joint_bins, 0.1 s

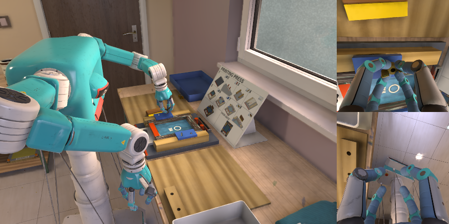R joints 78 107 -106 133 83 -57 -118, 272 -441 122, 0 0 -100, -94 34 0, 40, tips 0 -27 123, 27 0 123, 0 27 123, -27 0 123. L joints 53 40 -59 114 -126 99 134, 416 161 91, 18 7 -98, 51 85 15, 13, tips 0 14 123, 13 0 122, 0 -13 122, -13 0 123. Torso joints 464. Base. Camera 321 -985 703, 8 87 -48, 99 -11 -3

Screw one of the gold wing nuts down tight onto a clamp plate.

128 128 128 128 128 128 128 82 128 128 128 128 128 128 128 128 128 128 128 128 129 130 126 129 130 123 113 1 128 128 128 128 129 128 128 128 128 127 129 128 128 128 128 128
